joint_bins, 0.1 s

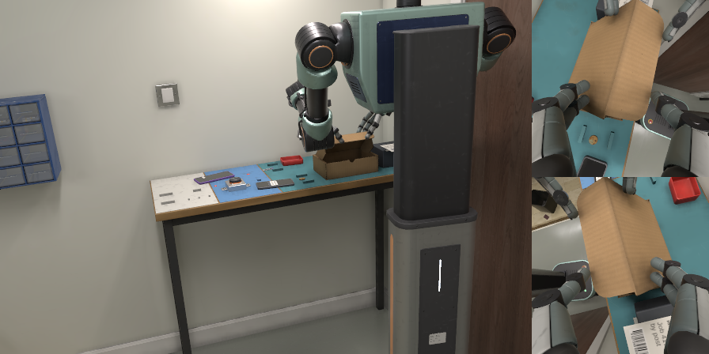R joints 36 -7 69 30 -102 17, 591 -52 155, -2 56 -83, 99 -8 -8, 85, tips 0 -52 146, 12 50 147, -12 51 147. L joints 26 -5 86 29 -101 31, 573 80 155, 13 -55 -83, -94 -34 8, 86, tips 0 52 145, 12 -50 147, -12 -53 147. Torso joints 837. Base. Camera -1233 528 639, 94 -10 -32, -13 -99 -8

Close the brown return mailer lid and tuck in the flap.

129 128 124 128 130 127 215 128 128 128 128 128 128 128 128 128 130 128 123 128 128 128 217 128 128 128 128 128 128 128 129 129 128 128 128 128
